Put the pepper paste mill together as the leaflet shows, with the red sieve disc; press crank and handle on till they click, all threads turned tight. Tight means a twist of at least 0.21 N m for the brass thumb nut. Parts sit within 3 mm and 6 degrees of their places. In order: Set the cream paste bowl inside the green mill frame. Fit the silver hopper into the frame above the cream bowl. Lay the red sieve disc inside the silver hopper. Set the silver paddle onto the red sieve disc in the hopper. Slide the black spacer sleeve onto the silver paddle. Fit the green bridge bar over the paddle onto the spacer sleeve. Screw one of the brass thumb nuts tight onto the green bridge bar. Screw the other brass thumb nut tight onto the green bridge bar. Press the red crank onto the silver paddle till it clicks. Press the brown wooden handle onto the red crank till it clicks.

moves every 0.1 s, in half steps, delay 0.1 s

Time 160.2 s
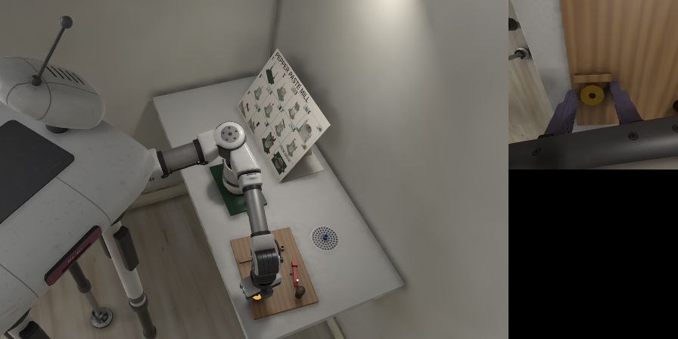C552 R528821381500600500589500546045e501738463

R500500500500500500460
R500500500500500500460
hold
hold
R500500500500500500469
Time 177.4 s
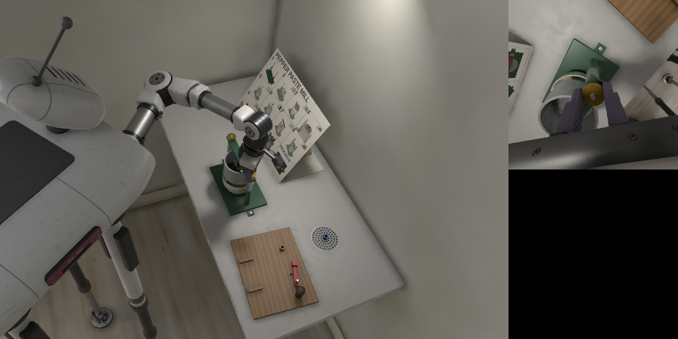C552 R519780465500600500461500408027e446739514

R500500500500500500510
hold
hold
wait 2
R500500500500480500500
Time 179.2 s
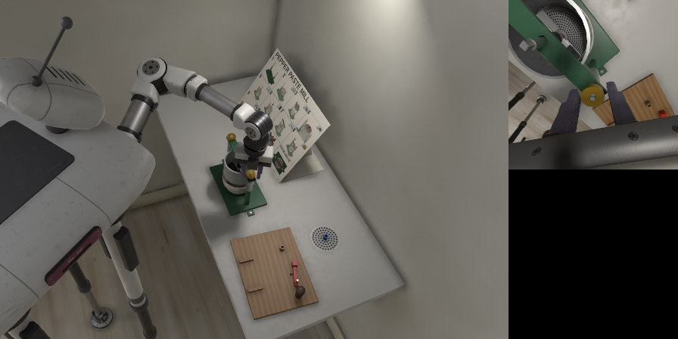C552 R519781465500600501600500500037e442723511

R500500500499390499500e497498500
R500500500500390500500e500506503
R500500500500392500500
R500500500501392499500e499496499
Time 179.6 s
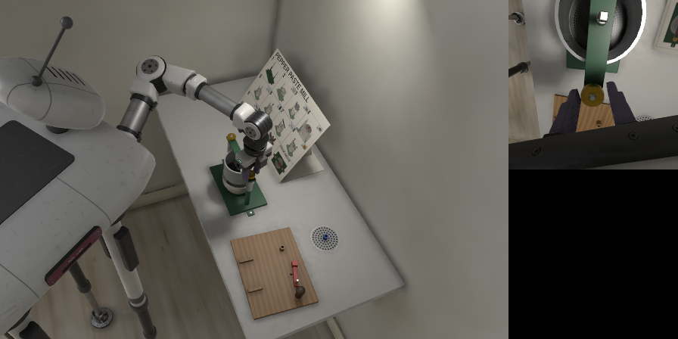C552 R519781465500600500567500574037e442723511

R500500500501390499500e499502501
R500500500500390500500e500498500
R500500500500390500500e501506501
R500500500500390500500
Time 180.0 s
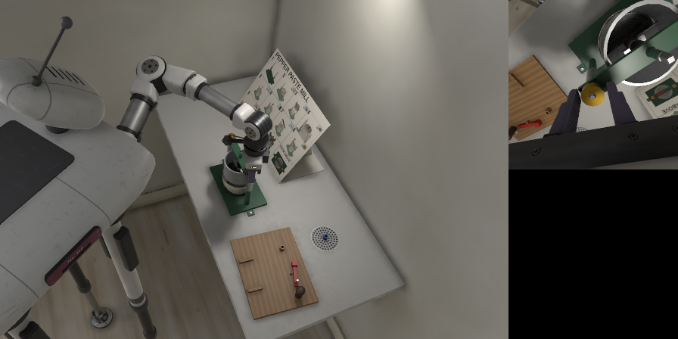C552 R519781465500600500491500600037e442722511

R500500500500390500500e501506501
R500498500500390500500e500504503
R500500500500392500500e499494499
R500500500501392499500e500500500
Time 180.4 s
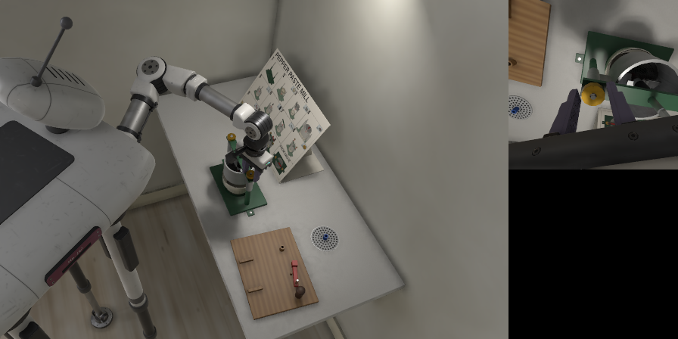C552 R519781465500600500421500561037e442723511

R500500500501390499500
R500500500500400500500e499488496
R500500500500416500463e503510503
R500502500500444500500
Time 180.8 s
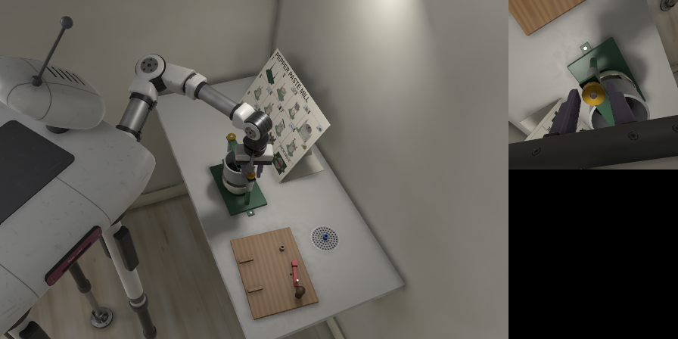C552 R519781465500600501401500486037e442721510

R500502500500476500500
hold
hold
R503498500500520500500
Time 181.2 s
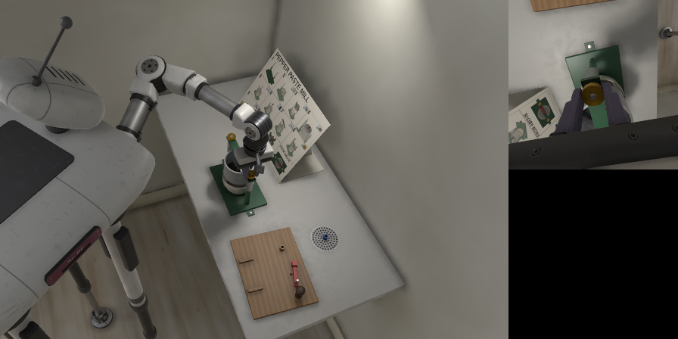C552 R518781465500600501408500461027e442722511

R503498500500548500500e504522507
R500500500500576500500
R500500500500598500500
R500500500500608500500
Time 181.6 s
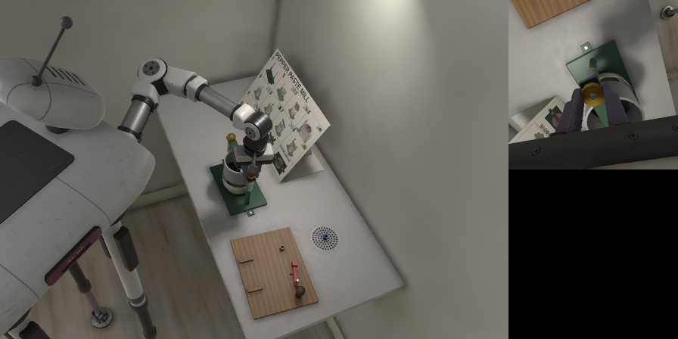C552 R518781465500600501400500493027e443726512

R500500500499610501500
R500500500499610501500e507536507
R500500500500610500500
R500500500500610500500
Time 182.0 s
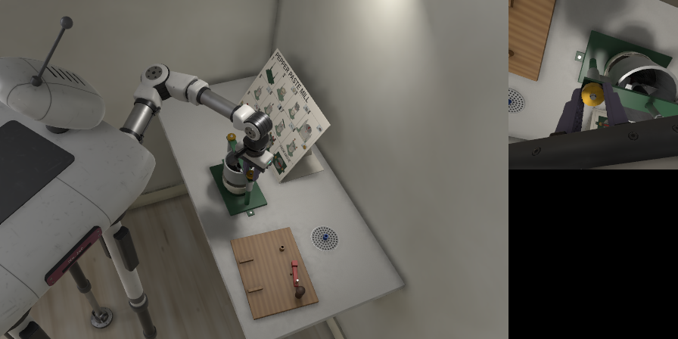C552 R519781465500600501427500568027e444733513

R500500500500608500500e501508501
R500500500500590500500e499492499
R499500501500562500500
R499500501500542500500
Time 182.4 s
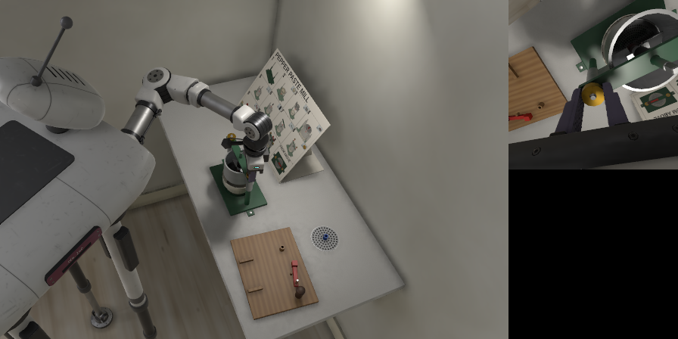C552 R519781465501600500495500600027e445735514

R499500501501536501500
R499500501501536501500
R499500501500536500500
R499500501500554500500e499492499
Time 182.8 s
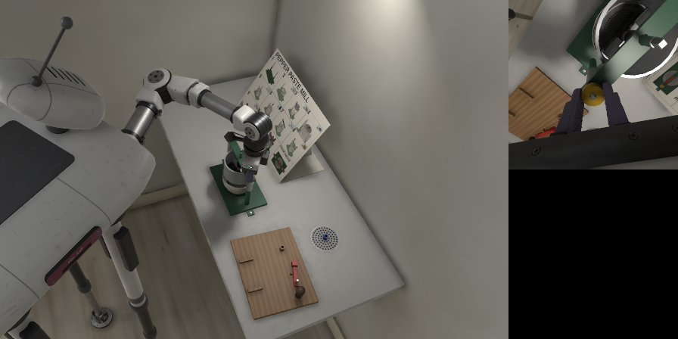C552 R519781465501600501525499597027e445736514

R499500501501584501500e497482497
R499500501501604501500
R500500503501610501500e501508501
R500500503501610501500e499490499
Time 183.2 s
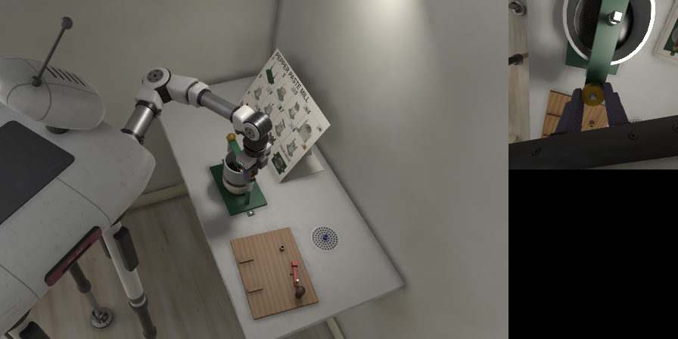C552 R519781465501600500574499567027e445736514

R500500503501608501500
R500500503501608501500
R500500503501610501500e497492500
R500500503501610501500e496482499
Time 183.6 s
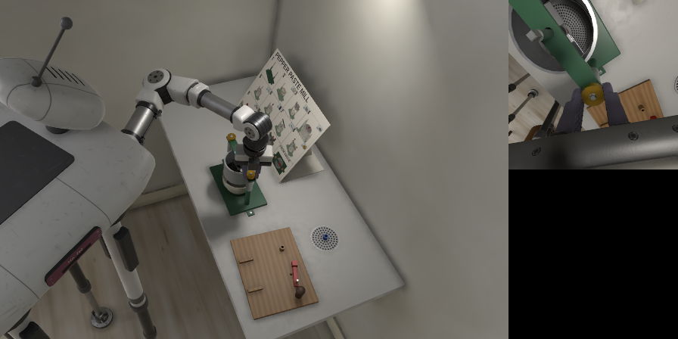C552 R519781465501600500600499491027e445737514

R500500503501610501500
R500500503501590501500
R501500501501560501500e503502500
R501500501501542501500e497480497
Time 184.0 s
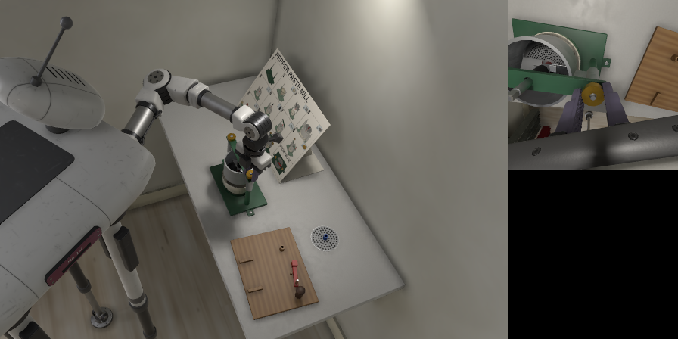C552 R518781465500600500565500424027e445737514

R501500501501536501500e497480497
R501500501501536501500
R501500501500536500500
R501500501500556500500
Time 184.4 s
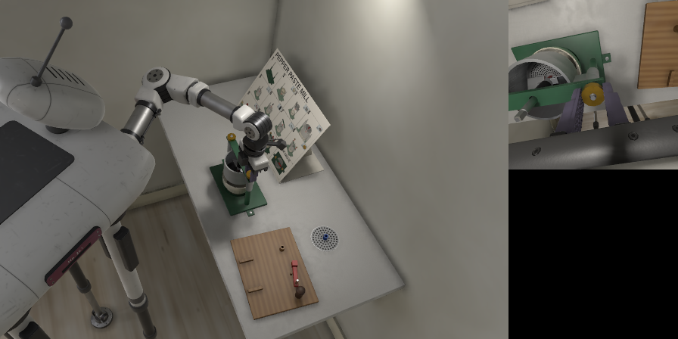C552 R518781465500600500540500408027e445735514

R501500501500584500500
R501500501500592500500
R501500501500584500500
R501500501500556500500
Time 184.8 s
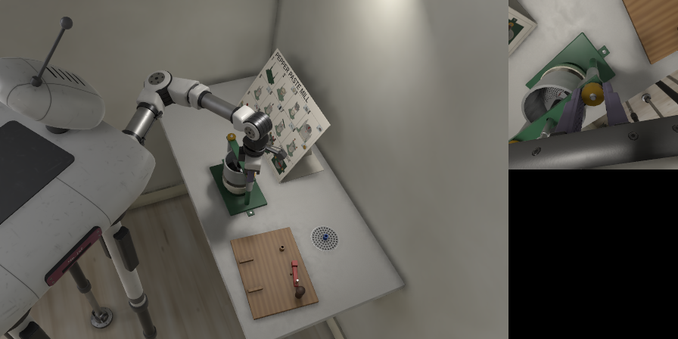C552 R518781465500600500486500401027e446739514

R501500501500524500500
hold
hold
R501500501500498500510
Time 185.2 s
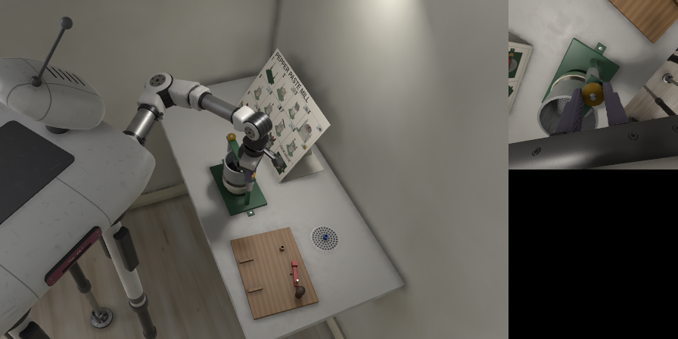C552 R518781465500600500461500408027e446741514

hold
hold
hold
R501500499500494500500
R501500499500468500500
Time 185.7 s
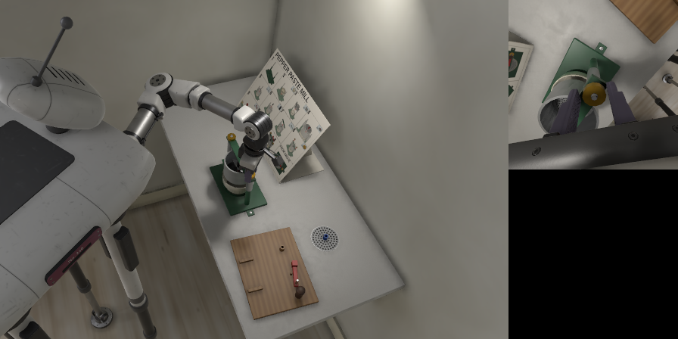C552 R519781465500600500462500408037e446741514

R500500500500438500500
R500500500500412500500
R500500500500398500500
R500500500500392500500
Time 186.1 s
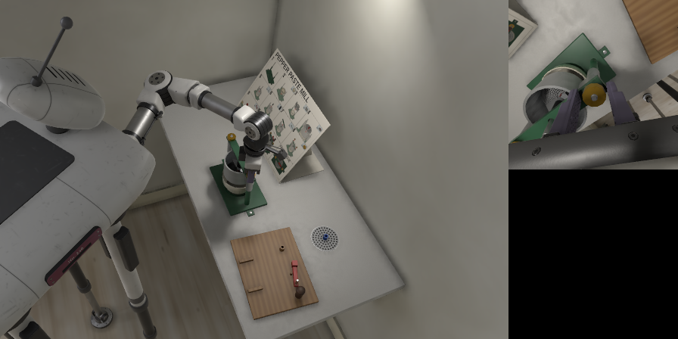C552 R519781465500600500503500400037e446738514

R500500500500390500500
R500500500501390499500
R500500500500390500500
R499498499500390500500
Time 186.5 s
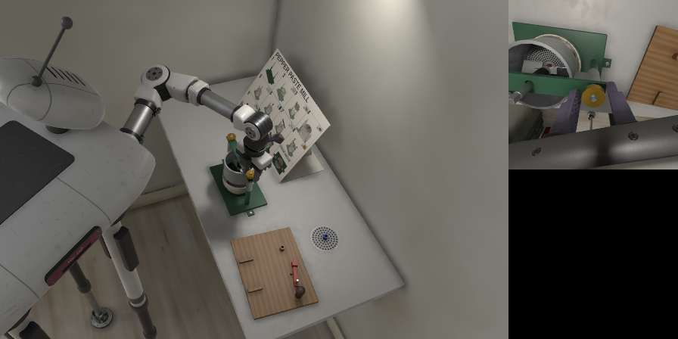C552 R519781465500600501575500434037e444732513

R500498500500390500500
R500500500500392500500
R500500500501392499500
R500500500501390499500e496492499
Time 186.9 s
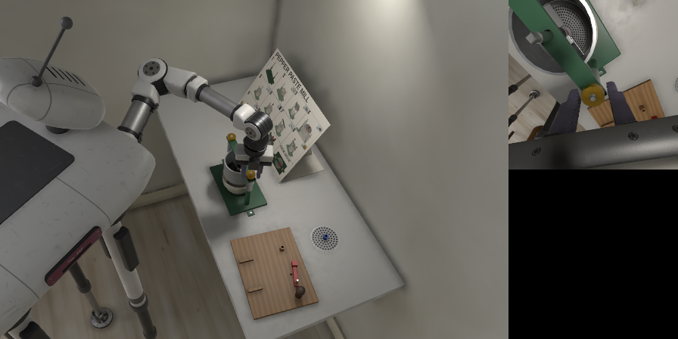C552 R519781465500600501599500511037e443724511

R500500500499390499500
R500500500499390499500e500506503
R500498500500390500500e501504501
R500500500500392500500
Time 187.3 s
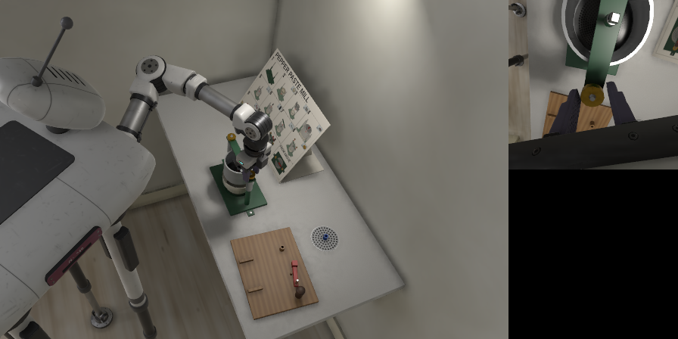C552 R519781465500600500559500581037e442723511

R500502500500392500500e500502500
R500500500501390499500e501504501
R500500500500390500500e501506501
R500498500500390500500e500500500
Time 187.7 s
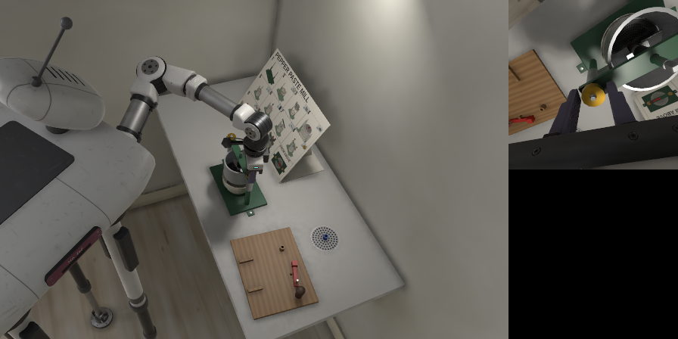C552 R519781465500600500481500598037e442722511

R500500500500390500500e500500500
R500500500501390499500e501504501
R500500500501390499500
R500500500500392500500e500498500
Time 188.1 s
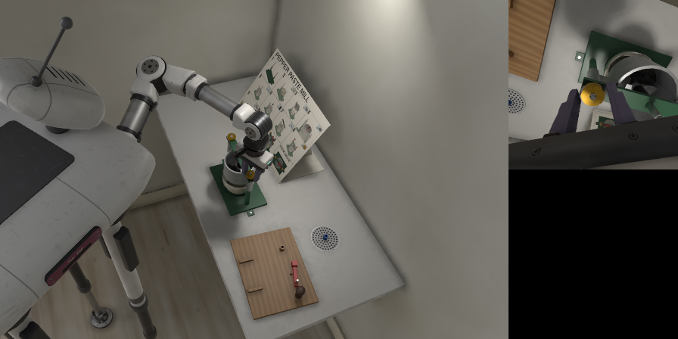C552 R519781465500600501415500552037e442723511

R500500500500394500500e501506501
R501502501500408500500
R500500500500428500463
R500498500500460500500
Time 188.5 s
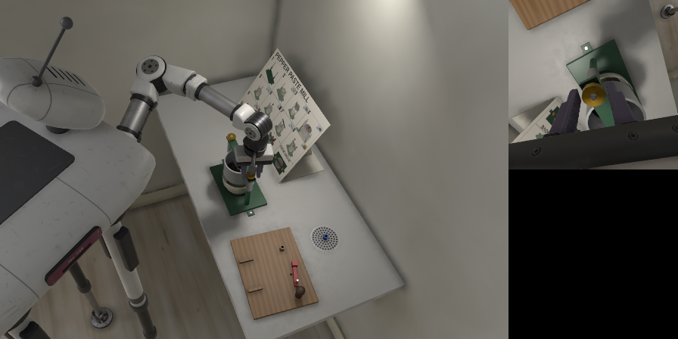C552 R519781465500600501402500478037e442722511

hold
hold
hold
hold
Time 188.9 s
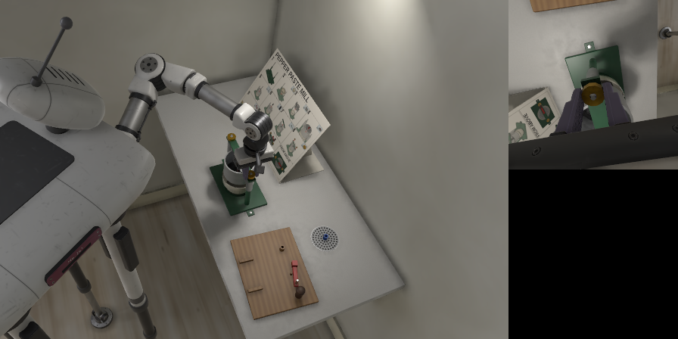C552 R518781465500600500408500461027e442719510

R501500501500508500500
R501500501500534500500
R501500501500562500500
R501502501500588500500e506534511
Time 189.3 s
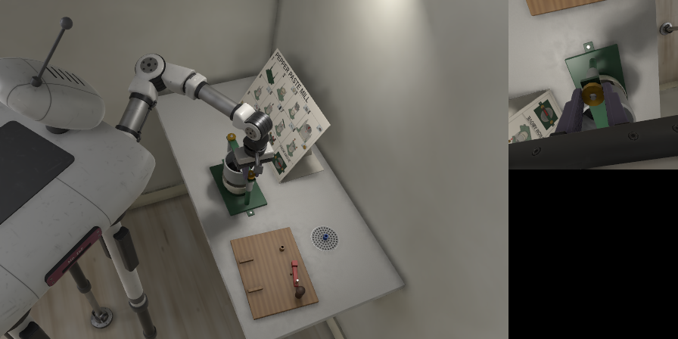C552 R518781465500600501404500471027e442720510

R501502501500604500500
R500502500500610500500
R500502500500612500500
R500502500500612500500
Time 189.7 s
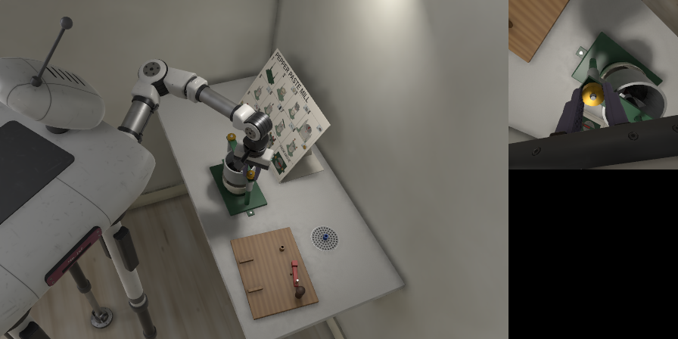C552 R519781465500600501409500542027e443727512

R500502500499610501500e510538507
R500502500499610501500
R500502500500612500500
R500502500500610500500e503508500
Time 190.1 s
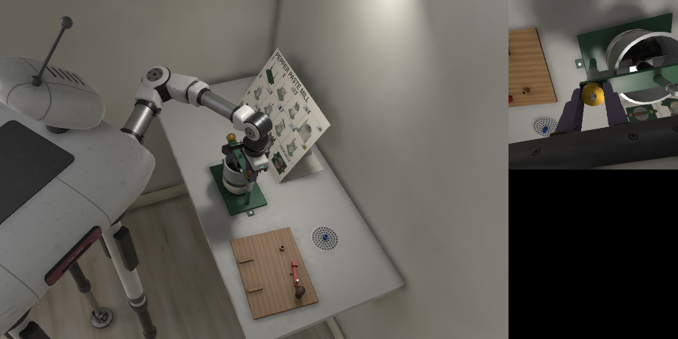C552 R519781465500600501470500595027e445734514

R499502501500610500500e499496499
R499502501500610500500
R499502501500610500500e504506499
R500502503501610501500e499490499
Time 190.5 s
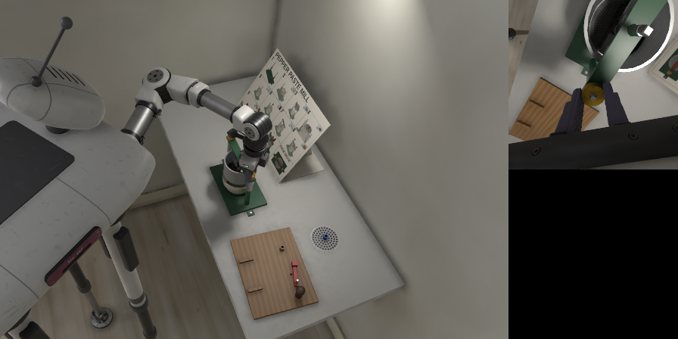C552 R519781465501600500550499587027e445736514

R500502503501610501500
R500502503501608501500
R500502503501608501500e499490499
R500502503501610501500
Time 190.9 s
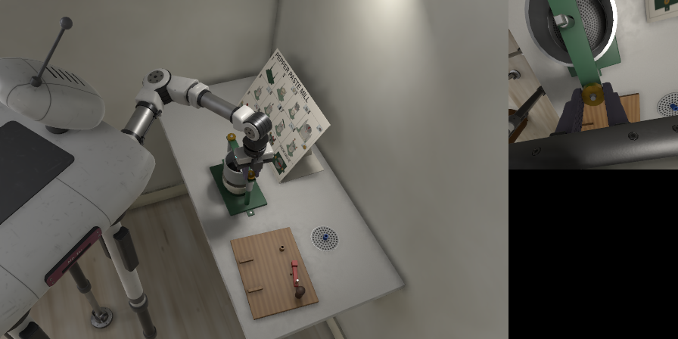C552 R519781465501600500598499522027e445737514

R500502503501610501500
R500502503501610501500e501496499
R501502501501610501500e496482499
R501502501501610501500
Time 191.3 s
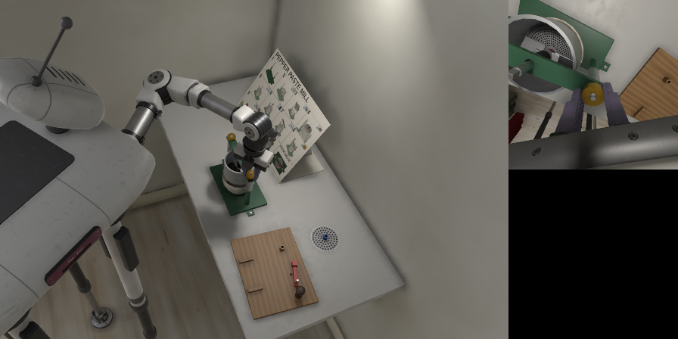C552 R518781465501600500582500443027e445736514

R501502501501610501500e506508500
R501502501501608501500e497490500
R501502501500606500500
R501502501500592500500
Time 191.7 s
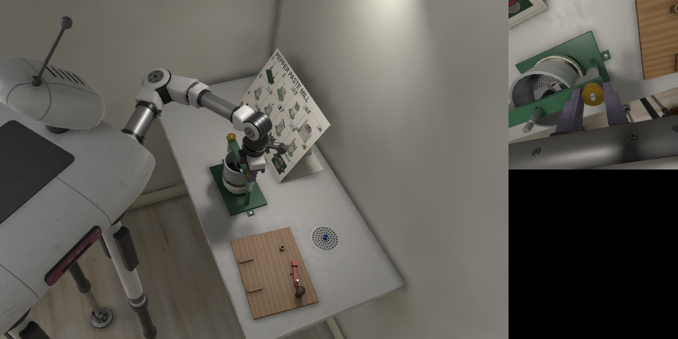C552 R518781465500600500514500401027e445736514

R501502501500572500500
R501502501500540500500
hold
hold
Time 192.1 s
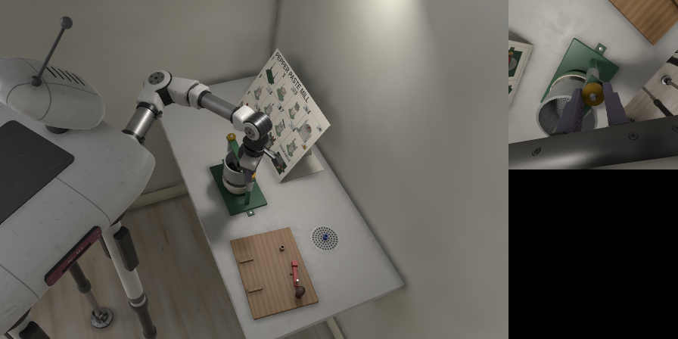C552 R518781465500600500462500408027e445738514

R501502501500500500510
hold
hold
hold
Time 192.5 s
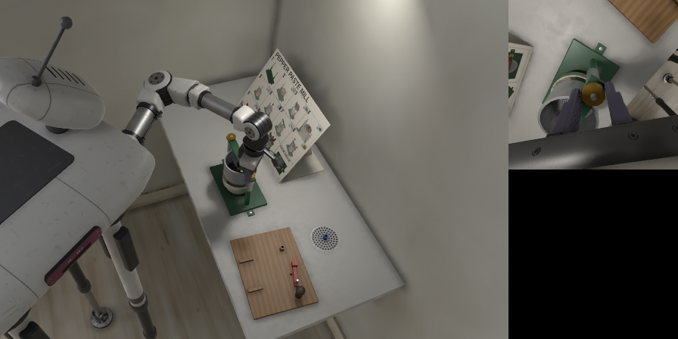C552 R519781465500600500461500408037e446738514

hold
R500500500500480500500
R500500500500450500500
R500500500501424501500
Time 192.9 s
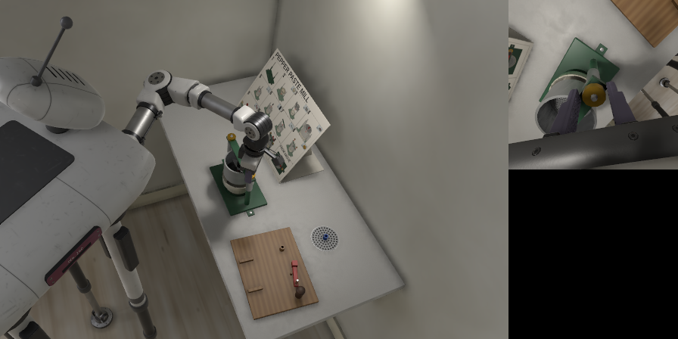C552 R519781465500600500471500404037e445738514

R499500499500404500500
R500498500501392499500
R500498500500390500500
R501500499500390500500
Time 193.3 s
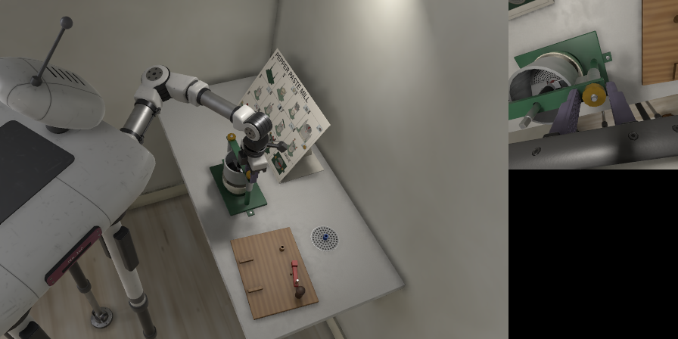C552 R519781465500600501543501410037e444733513

R500500500500390500500
R500500500500390500500
R500500500499390499500
R500500500501390499500
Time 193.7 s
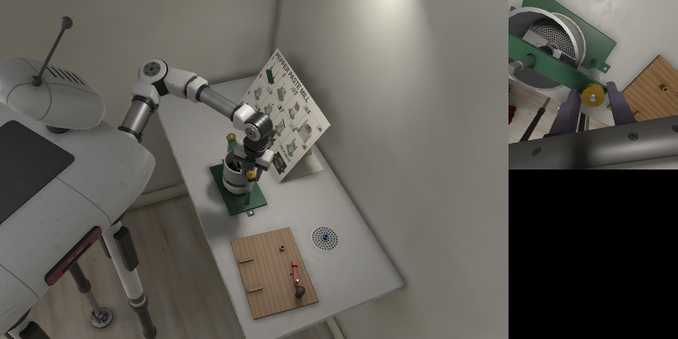C552 R519781465500600500596500471037e443726512

R500500500500388500500e497490497
R500500500500388500500
R500500500500390500500e500508503
R500498500501390499500e500508503
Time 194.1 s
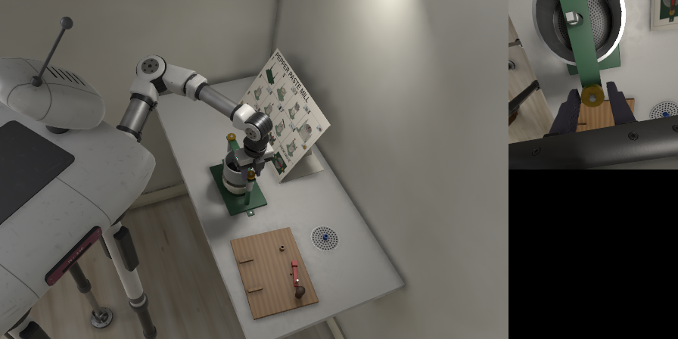C552 R519781465500600501586500552037e442722511

R500500500500390500500e500506503
R500500500500390500500e500504503
R500500500500390500500
R500500500501390499500e497498500
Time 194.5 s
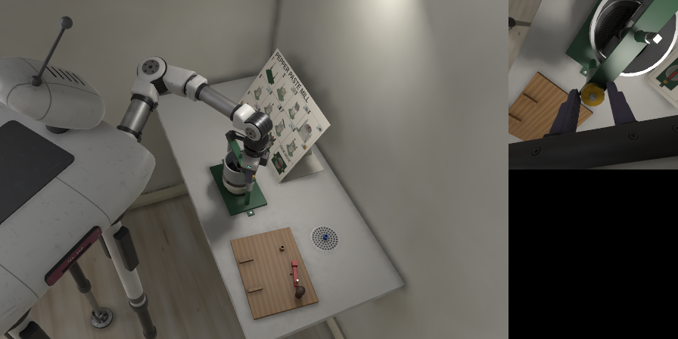C552 R519781465500600500520500598037e442723511

R500500500501390499500e499502501
R500502500500390500500e499502501
R500500500500390500500e499502501
R500500500500400500500
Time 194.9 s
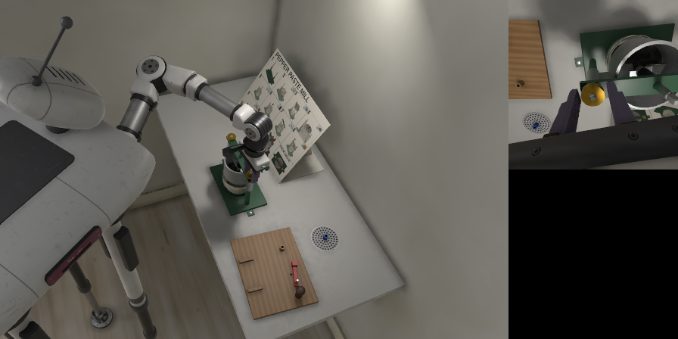C552 R519782465500600501441499581037e442722511

R500500500500414500463e497490497
R500500500500442500500e499502501
R500500500500476500500
hold
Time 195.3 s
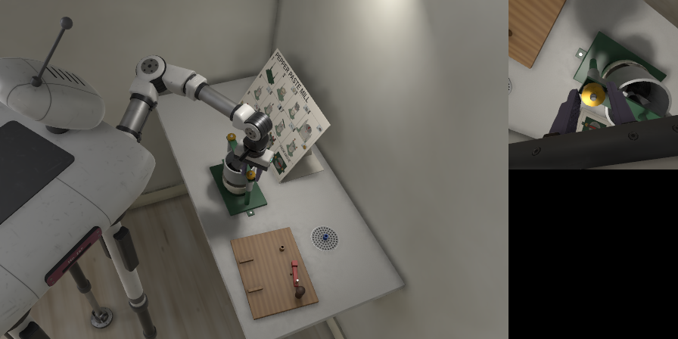C552 R519781465500600500408500539036e442722511

hold
hold
hold
R500500500500520500500
R500500500500552500500
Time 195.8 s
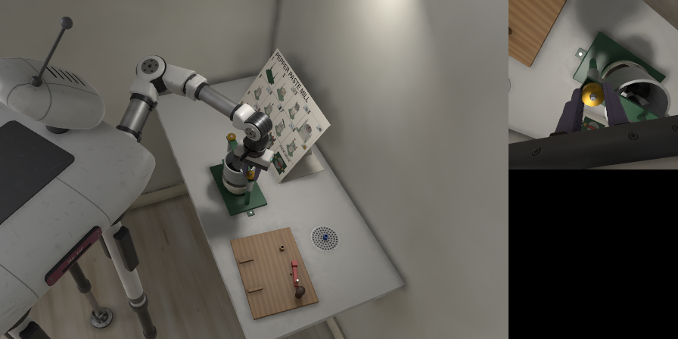C552 R519781465500600500408500540027e442722511

R500500500500582500500
R500500500500602500500
R500500500500614500500
R500500500500618500500e509540508
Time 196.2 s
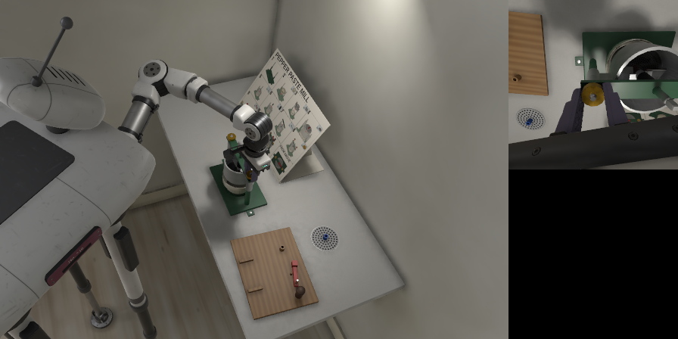C552 R519781465500600501452500587027e443727512

R500500500500618500500
R499500501500618500500
R499500501500618500500
R499500501500616500500e504514501
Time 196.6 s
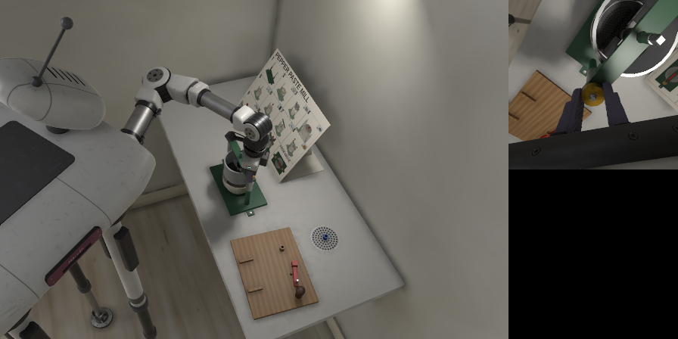C552 R519781465500600501538499593027e445735514

R499500501500616500500e501498499
R500500503500618500500
R500500503501618501500e503506500
R500500503501616501500e499488499
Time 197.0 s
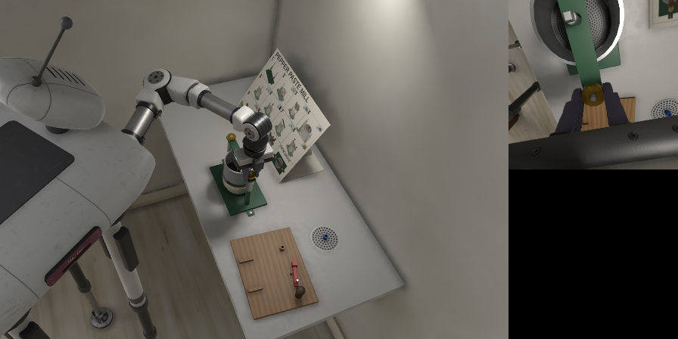C552 R519781465501600500596499529027e445737514

R500500503501616501500
R500500503501618501500e503506500
R500500503501608501500e496486499
R500500503501590501500
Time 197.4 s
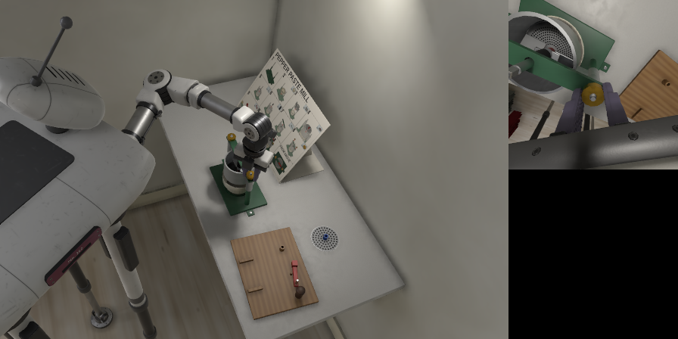C552 R518782465501600500584500445027e445738514

R500500503501558501500
R501500501501526501500
hold
hold
